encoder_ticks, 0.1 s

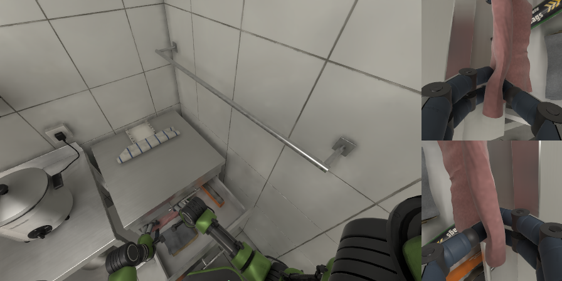R joints -42 -4 100 5 -87 6, 431 104 254, 57 49 -66, 58 33 74, 0, tips 0 -7 142, 12 9 145, -12 9 145. L joints 12 -34 120 21 -75 -8, 374 205 253, 81 -12 -58, -58 -33 -75, 0, tips 0 9 146, 12 -6 147, -12 -6 148. Torso joints 677. Base. Head -8 48. Camera 109 -10 1094, 66 -9 -74, -14 -99 0
1572,2003,3187,2102,1055,2121,0,0,-7,142,12,9,145,-12,9,145,2188,1656,3409,2289,1192,1962,0,0,9,146,12,-6,147,-12,-6,148,677,0,0,2048,1957,2595

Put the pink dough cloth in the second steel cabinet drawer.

1573,2003,3184,2103,1058,2119,0,0,2,138,12,-1,141,-12,1,142,2186,1657,3404,2289,1197,1962,0,0,-10,137,12,9,140,-12,9,141,652,0,0,2048,1956,2595
